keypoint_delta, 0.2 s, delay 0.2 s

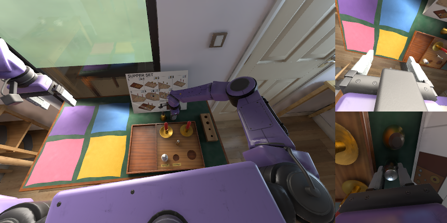R 40 716 412, 0 100 0, -25 0 97, 37. L -437 364 264, 0 100 0, 99 0 14, 94. Base. Head -8 58. Camera 759, 0 85 53, 100 0 0

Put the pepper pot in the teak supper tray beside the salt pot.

R501454498497500509501500494 L500500500 B500500500
